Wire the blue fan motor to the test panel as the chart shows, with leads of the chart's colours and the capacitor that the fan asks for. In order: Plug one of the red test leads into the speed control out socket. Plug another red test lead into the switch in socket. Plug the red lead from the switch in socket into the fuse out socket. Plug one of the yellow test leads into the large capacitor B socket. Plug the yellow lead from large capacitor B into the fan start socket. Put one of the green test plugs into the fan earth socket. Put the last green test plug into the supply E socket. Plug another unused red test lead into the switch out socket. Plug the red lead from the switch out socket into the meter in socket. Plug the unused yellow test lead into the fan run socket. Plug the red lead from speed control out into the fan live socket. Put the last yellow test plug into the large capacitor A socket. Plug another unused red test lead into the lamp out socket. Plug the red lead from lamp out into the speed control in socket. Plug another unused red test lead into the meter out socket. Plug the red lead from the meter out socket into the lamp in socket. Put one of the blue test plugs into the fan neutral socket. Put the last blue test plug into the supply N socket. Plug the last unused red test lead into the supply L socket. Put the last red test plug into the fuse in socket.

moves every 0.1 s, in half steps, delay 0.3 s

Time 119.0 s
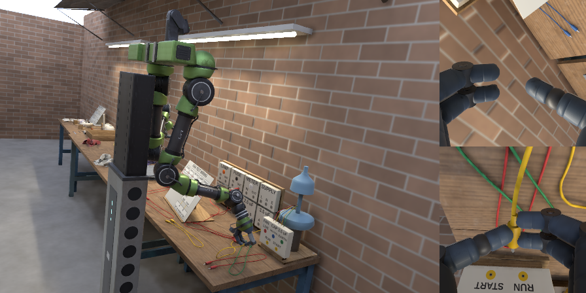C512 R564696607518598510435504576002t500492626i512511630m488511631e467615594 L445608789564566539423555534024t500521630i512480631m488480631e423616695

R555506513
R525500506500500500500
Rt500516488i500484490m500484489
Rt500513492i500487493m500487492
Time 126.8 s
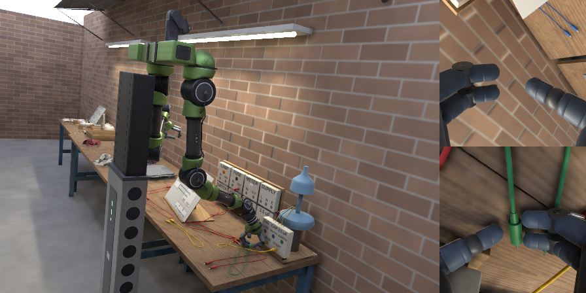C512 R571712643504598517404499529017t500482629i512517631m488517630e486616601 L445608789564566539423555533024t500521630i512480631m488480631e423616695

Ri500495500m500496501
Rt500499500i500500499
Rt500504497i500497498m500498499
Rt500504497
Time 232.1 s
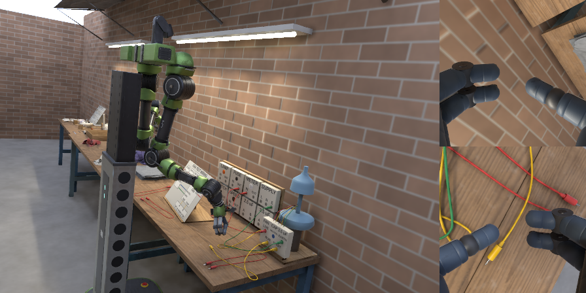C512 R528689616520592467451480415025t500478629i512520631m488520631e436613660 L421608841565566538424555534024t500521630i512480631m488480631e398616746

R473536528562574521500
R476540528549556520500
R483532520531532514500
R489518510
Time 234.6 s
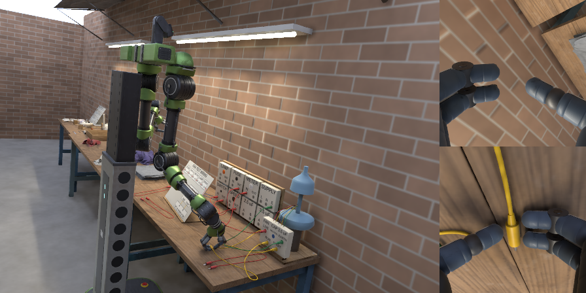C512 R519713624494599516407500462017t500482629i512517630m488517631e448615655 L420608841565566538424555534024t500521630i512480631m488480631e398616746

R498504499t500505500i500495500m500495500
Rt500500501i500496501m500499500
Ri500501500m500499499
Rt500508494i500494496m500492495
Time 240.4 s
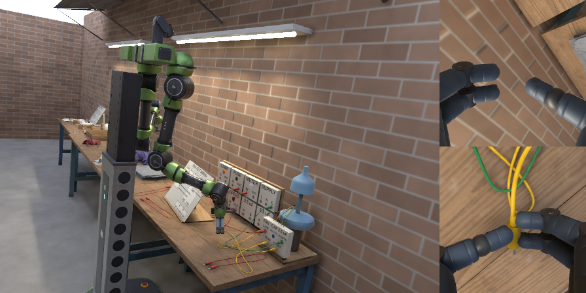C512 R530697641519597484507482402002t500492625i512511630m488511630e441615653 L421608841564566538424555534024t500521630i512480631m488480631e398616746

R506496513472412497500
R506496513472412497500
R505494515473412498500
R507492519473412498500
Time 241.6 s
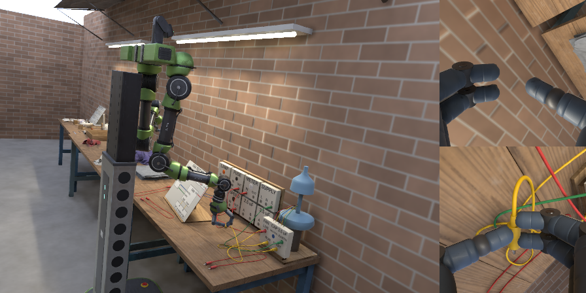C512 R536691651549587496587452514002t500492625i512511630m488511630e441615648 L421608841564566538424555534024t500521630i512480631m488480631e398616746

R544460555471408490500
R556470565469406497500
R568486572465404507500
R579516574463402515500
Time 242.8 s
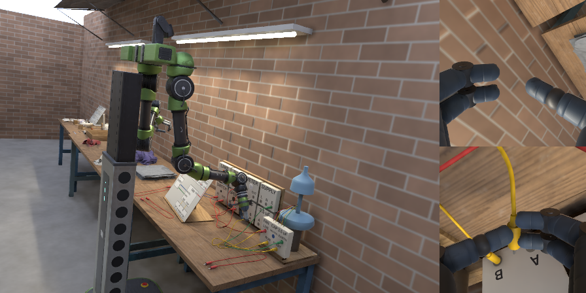C512 R565696679519597517468490594002t500492625i512511630m488511630e474614657 L421608841564566538424555534024t500521630i512480631m488480631e398616746

hold
hold
R498500499500500500500
hold
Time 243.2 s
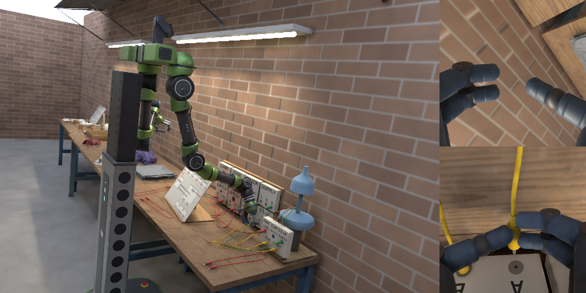C512 R571701681509599506440500580002t500492625i512511630m488511630e482611661 L421608841564566538424555534024t500521630i512480631m488480631e398616746

hold
hold
hold
hold
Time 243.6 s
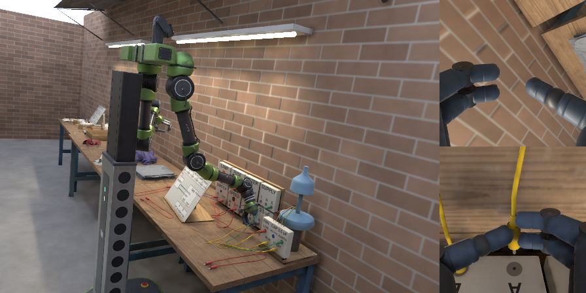C512 R571702681509599506439501580002t500492625i512511630m488511630e483611661 L421608840565566538424555534024t500521630i512480631m488480631e398616746

R507498504
R515498509
R524498515500502500500
R526500516
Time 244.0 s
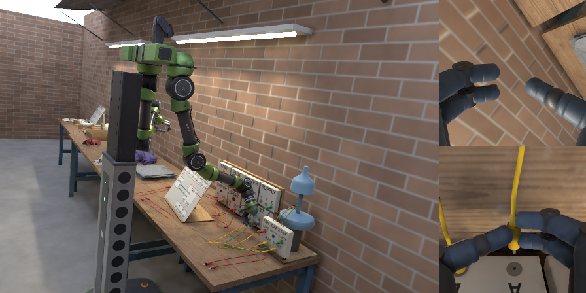C512 R571702681509599506440500580002t500492625i512511630m488511630e483611661 L421608841564566538424555534024t500521630i512480631m488480631e398616746

R522500514
R517498510
R512498507
R510498506
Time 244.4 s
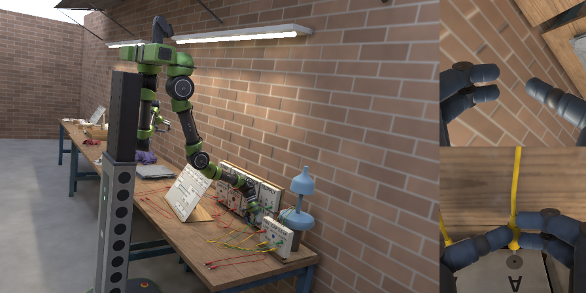C512 R575702683509599506440500580002t500492625i512511630m488511630e488609664 L421608841564566538424555534024t500521630i512480631m488480631e398616746

R510498506
R512498507
R516498508
R517498510
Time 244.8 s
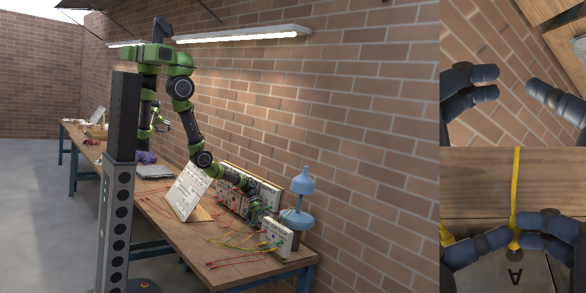C512 R577702685509599506440500580002t500492625i512511630m488511630e491607665 L421608841565566538424555534024t500521630i512480631m488480631e398616746

R520498512
R520498512
R519496511501500498500
hold
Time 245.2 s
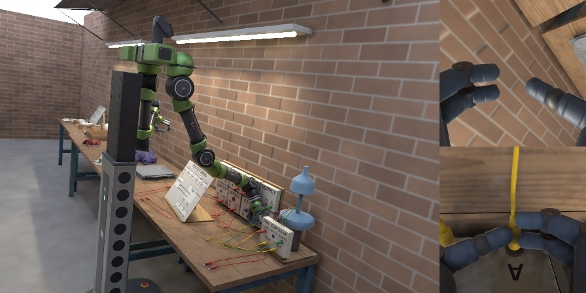C512 R579702686508599506440501580002t500492625i512511630m488511630e495605667 L420608840565566538424555534024t500521630i512480631m488480631e398616746

hold
hold
R506498501t500515490i500485490m500483490
R501498498t500505497i500494495m500493495
R499498497t500492503i500505499m500505499
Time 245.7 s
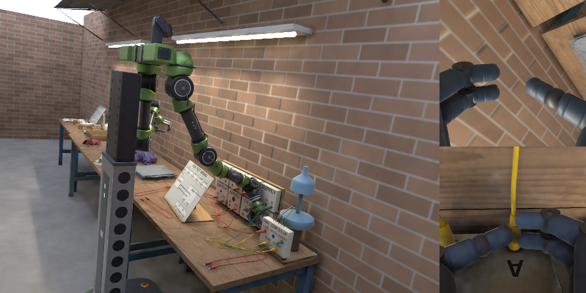C512 R580702686509599506440501580002t500492625i512511630m488511630e496604667 L420608840565566538424555534024t500521630i512480631m488480631e398616746

Rt500487504i500509500m500509500
Rt500486505i500510501m500509501
R497498498i500508501
R490494494t500497501i500503501m500502501
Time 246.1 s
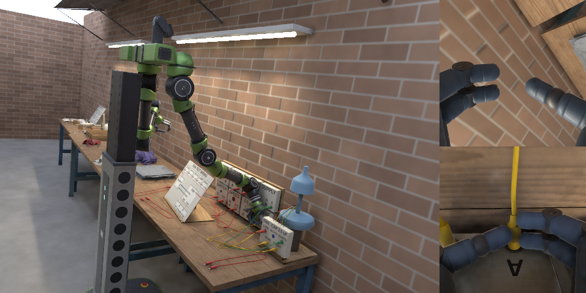C512 R581702687509599506440501580012t500486627i512515629m488515630e495605667 L421608841564566538424555534024t500521630i512480631m488480631e398616746

R483490490i500500501
R478484486t500501500i500499500
R476480485
R481484489
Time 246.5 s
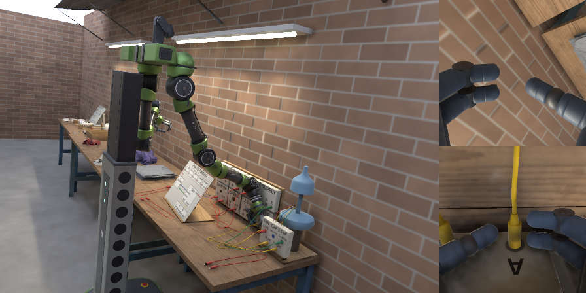C512 R580701686509599506440501580026t500478630i512521631m488520631e493606666 L421608841564566538424555534024t500521630i512480631m488480631e398616746

hold
hold
hold
hold
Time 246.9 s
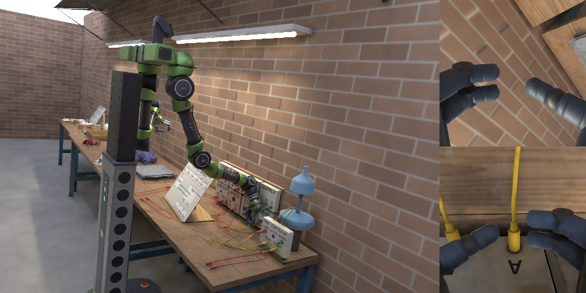C512 R577699684509599506440501580025t500479630i512520631m488520631e488609664 L421608841565566538424555534024t500521630i512480631m488480631e398616746

R496488500501500494500 L507526493498500503500
R489474503505500489500 L516556486493500507500
R478456505510500483500 L530596478488502516500
R469436509515502479500 L534622474486504522500
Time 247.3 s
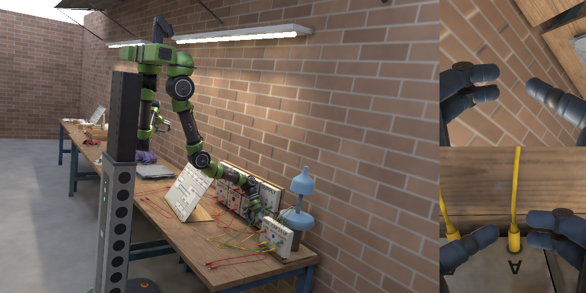C512 R577699684510599506440501580025t500479630i512520631m488520631e488609663 L421609841564566538423555534024t500521630i512480631m488480631e398616746

R461414514522506483500 L540642473488508528500
R458394519529512487500 L539652475492512533500
R458376514537522497500 L540654480496516537500
R457366502545528504500 L539656486500520542500
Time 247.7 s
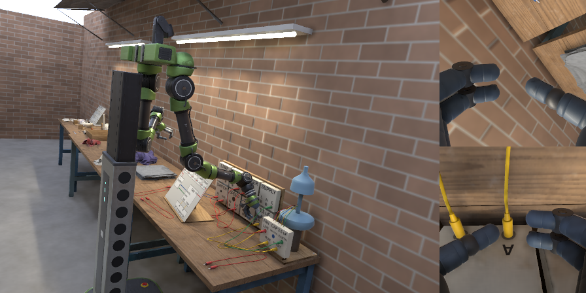C512 R573689686520597513441501581025t500479630i512520631m488520631e475613658 L426627837557575532418548532024t500521630i512480631m488480631e397616738

R455360475547532508500 L542654493503524544500
R449360450547534508500 L544654494506528544500
R445364424542534504500 L545654495507532542500
R443368409538534502500 L546652490506536541500
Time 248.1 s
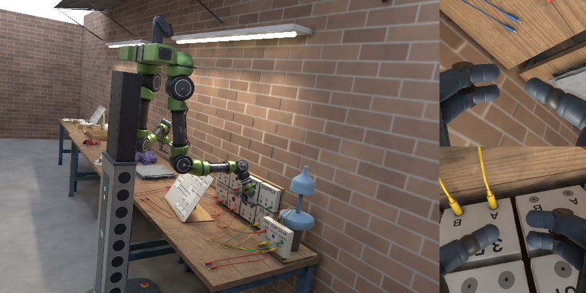C512 R566668687524592531453483587025t500479630i512520631m488520631e464615653 L433653835542587526413530540024t500521630i512480631m488480631e394615734

R448372398535534500500 L540654485499536539500
R456374391533534496500 L530650478494532536500
R465378385527536493500 L513628475491524530500
R473384378524538491500 L500598474489514522500
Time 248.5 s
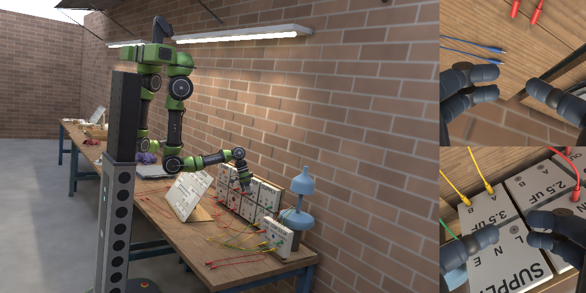C512 R557646674530583546471462588025t500479630i512520631m488520631e453616649 L440679833524595522418508557024t500521630i512480631m488480631e395616739

R480390371521538489500 L494558480490508513500
R485398364517538487500 L494528487
R491406357511538486500
R494416356508538486500
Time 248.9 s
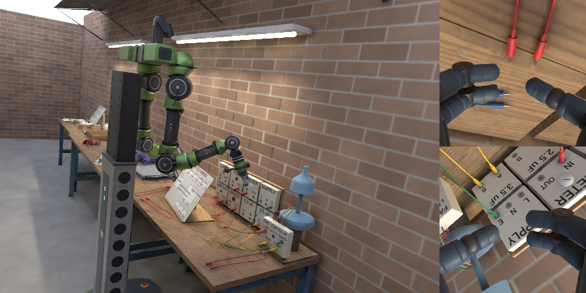C512 R553627655544574551487450585025t500479630i512520631m488520631e450616650 L441698830512598514424500565024t500521630i512480631m488480631e398616744

R494432375505534489500
R494448403502526492500
R494468440500516493500
R495484469499508497500
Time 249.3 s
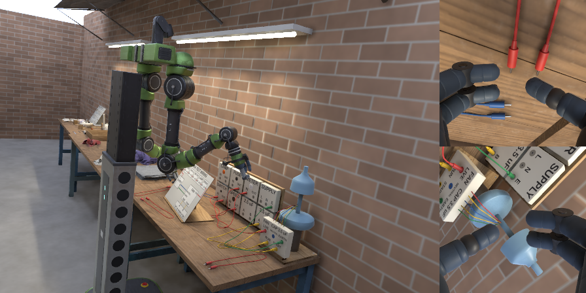C512 R552612633560567544500445584025t500479630i512520631m488520631e455616649 L441699829512598513425500566024t500521630i512480631m488480631e398616745

R497494489 L497498501
hold
hold
hold
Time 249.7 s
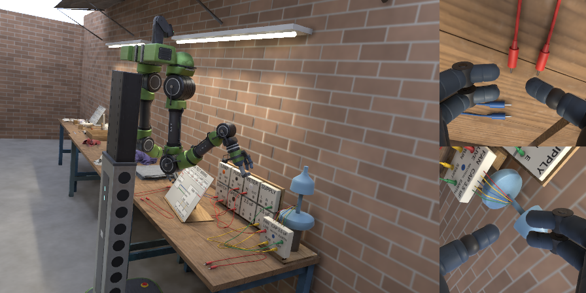C512 R552608625564566540505445583025t500479630i512520631m488520631e457616648 L441699829512598513425500566024t500521630i512480631m488480631e399616745

L498514499t500498499i500501499m500502499
L497530498t500493497i500505498m500506498
L497542498502502501500t500498499i500501499m500502499
L497544498t500493497i500506498m500505498
L498538499t500501502i500501501m500499501
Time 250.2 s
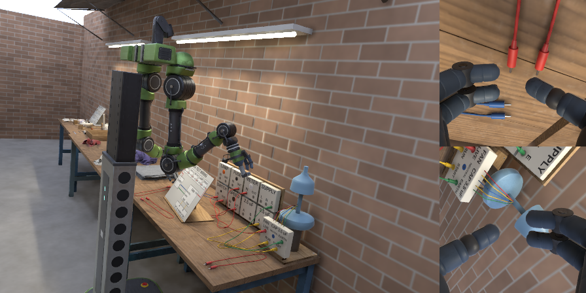C512 R552608625564566540505445583025t500479630i512520631m488520631e458616648 L441700829512598513425500566022t500520629i512480630m488481631e399616745

L498534499500502500500t500498500i500502500m500502500
L498530499t500503502i500499501m500498501
L497528498i500499501
L498526499
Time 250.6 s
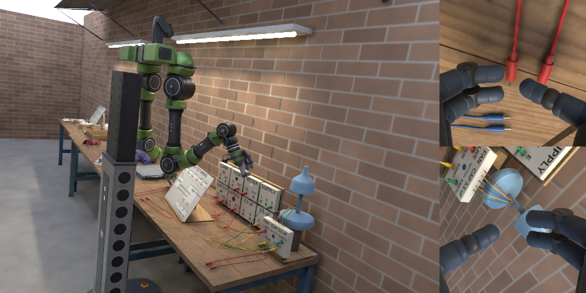C512 R552608625564566540505445583025t500479630i512520631m488520631e458616648 L441707829511598513425499566014t500515628i512484629m488485630e400616747

L498522499
L498516499
L498508499
hold
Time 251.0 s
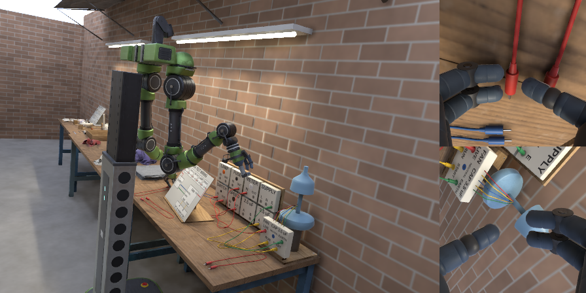C512 R552608625564566540505445583025t500479630i512520631m488520631e458616648 L441712829511599513426499567017t500517629i512483630m488483630e402616749

Li500500501
Lt500501501
hold
R497498501 Lt500496501i500504501m500504501
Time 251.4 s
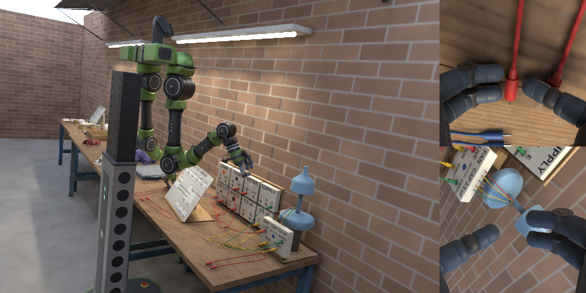C512 R552608625564566540505445583025t500479630i512520631m488520631e458616648 L441713829511598513426499567017t500517629i512483630m488483630e402616750

hold
Lt500495500i500504500m500505500
Lt500495500i500504500m500505499
Lt500498501i500504501m500505500
Lt500497498i500502499m500503498
Lt500488491i500509495m500510494
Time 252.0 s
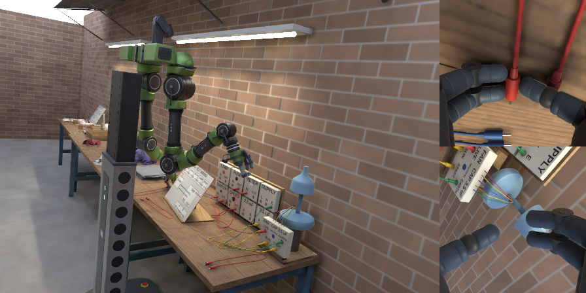C512 R552608625564566540505445583025t500479630i512520631m488520631e458616648 L441713829511598513426499567009t500513629i512487630m488487631e402616750

Lt500480483i500515490m500515489
Lt500480483i500516490m500516489
Lt500482486i500517490m500517489
hold
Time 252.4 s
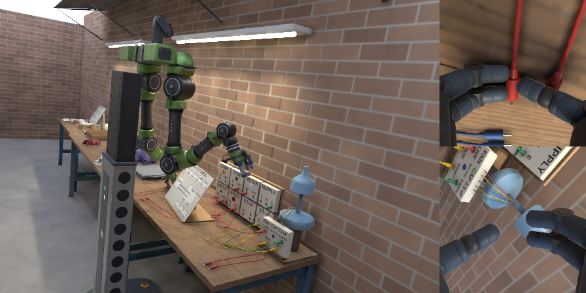C512 R552608625564566540505445583025t500479630i512520631m488520631e458616648 L441713829511598513426499567004t500510627i512489629m488490630e402616750

hold
L497498498
L498492499
L498484499
L500472500501500498500t500485490i500514492m500515491
